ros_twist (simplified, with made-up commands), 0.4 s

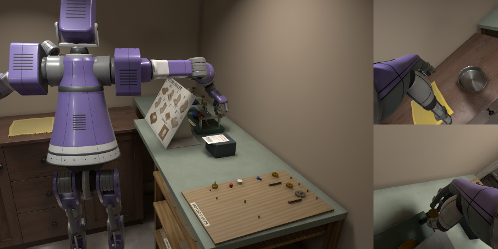R 294 -687 109, 0 0 -100, -70 -72 0, 24, tips 17 27 125, 25 66 125, 5 67 125, -10 43 56. L 496 175 245, 0 0 -100, -100 0 0, 96, tips 15 12 123, 21 -106 124, 4 -106 125, -13 -107 122. Base. Camera -1251 -187 725, 90 -18 -39, -18 -98 4

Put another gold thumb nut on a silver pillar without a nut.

right_twist: {linear: {x: -0.024, y: -0.005, z: 0.037}, angular: {x: 0.00, y: 0.00, z: 0.02}}
right_gripper: {position: 0.031}
right_thumb: {thumb_x: -0.001, thumb_y: -0.008, thumb_z: 0.000}
right_index: {index_x: -0.001, index_y: 0.002, index_z: 0.000}
right_middle: {middle_x: 0.000, middle_y: 0.005, middle_z: 0.000}
right_ring: {ring_x: 0.000, ring_y: -0.002, ring_z: 0.013}
left_twist: {linear: {x: 0.000, y: 0.000, z: 0.000}, angular: {x: 0.00, y: 0.00, z: 0.00}}
left_gripper: {position: 0.096}
left_thumb: {thumb_x: 0.000, thumb_y: 0.000, thumb_z: 0.000}
left_index: {index_x: 0.000, index_y: 0.000, index_z: 0.000}
left_middle: {middle_x: 0.000, middle_y: 0.000, middle_z: 0.000}
left_ring: {ring_x: 0.000, ring_y: 0.000, ring_z: 0.000}
cmd_vel: {linear: {x: 0.000, y: 0.000}, angular: {z: 0.000}}
